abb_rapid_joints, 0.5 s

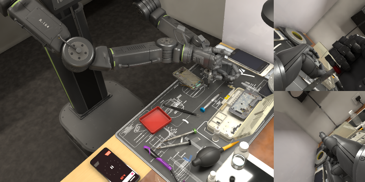R joints 52 -5 -84 59 131 38 15, 606 217 155, 40 92 -4, 92 -40 -1, 0, tips 46 84 65, 19 39 47, 4 38 45, -11 35 39, -24 37 53. L joints 15 12 -10 70 131 -14 -28, 643 167 80, 58 -82 0, -82 -58 0, 12, tips 14 -22 91, 15 -57 92, 5 -37 62, -9 -33 56, -18 -33 50. Torso joints 706. Base. Camera 937 -415 763, -53 39 -75, 69 72 -11
T_ROB_R: MoveAbsJ [51.7,-5.0,-84.1,59.4,130.5,37.9,15.1], vmax, fine, tool0;
T_ROB_R: g_MoveTo 0.0;
T_ROB_R: Set_thumb [45.6,84.2,65.2];
T_ROB_R: Set_index [19.3,39.1,47.3];
T_ROB_R: Set_middle [4.0,37.6,44.8];
T_ROB_R: Set_ring [-10.9,35.3,39.2];
T_ROB_R: Set_little [-23.9,36.6,53.2];
T_ROB_L: MoveAbsJ [14.8,12.2,-9.7,70.4,131.1,-14.4,-27.5], vmax, fine, tool0;
T_ROB_L: g_MoveTo 12.3;
T_ROB_L: Set_thumb [14.4,-21.8,90.6];
T_ROB_L: Set_index [14.6,-56.9,91.6];
T_ROB_L: Set_middle [5.1,-36.5,62.3];
T_ROB_L: Set_ring [-8.6,-33.4,55.8];
T_ROB_L: Set_little [-18.2,-33.1,50.3];
Set_torso [706.0];
Set_base [0.0,0.0,0.0];

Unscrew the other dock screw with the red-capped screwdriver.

T_ROB_R: MoveAbsJ [51.9,-4.7,-83.9,60.5,131.7,38.2,13.8], vmax, fine, tool0;
T_ROB_R: Set_thumb [45.7,84.3,65.2];
T_ROB_R: Set_index [19.9,41.1,47.2];
T_ROB_R: Set_middle [4.0,39.7,44.4];
T_ROB_R: Set_ring [-11.0,36.6,38.6];
T_ROB_R: Set_little [-24.1,37.5,52.8];
T_ROB_L: g_MoveTo 12.7;
T_ROB_L: Set_thumb [14.4,-21.6,90.7];
T_ROB_L: Set_index [13.8,-57.6,91.3];
T_ROB_L: Set_middle [5.1,-36.6,62.5];
T_ROB_L: Set_ring [-8.7,-33.9,55.4];
T_ROB_L: Set_little [-17.8,-32.7,49.9];
Set_base [0.1,0.0,0.0];
